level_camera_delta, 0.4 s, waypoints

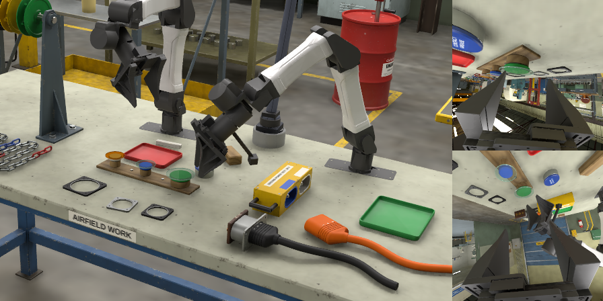R -180 677 1909, 56 65 -52, 69 -1 73, 75. L -21 812 1785, -71 69 -16, 16 -6 -99, 75. Camera 876, 2 39 92, 100 -6 0

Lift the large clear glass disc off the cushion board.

L493507505501501501497
